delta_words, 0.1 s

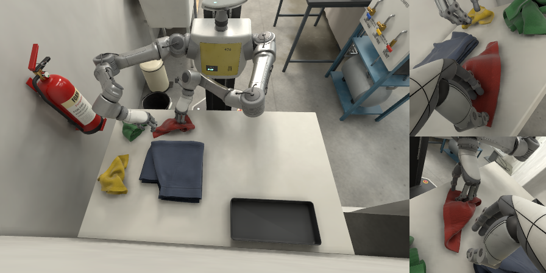R -325 806 512, 0 100 0, 99 0 11, 34, tips 15 26 134, 25 76 136, 6 76 136, -11 76 131. L -163 898 630, -1 100 -3, 42 3 91, 34, tips 14 -26 134, 25 -75 135, 6 -76 135, -11 -77 131. Base. Camera 919, -4 87 49, 100 4 0

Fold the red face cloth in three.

R right 0 open 1t499500500i499500499r500500500 L down 7 tipaway 0 open 1t500500500i500500500m500500500r500500500 B500500500
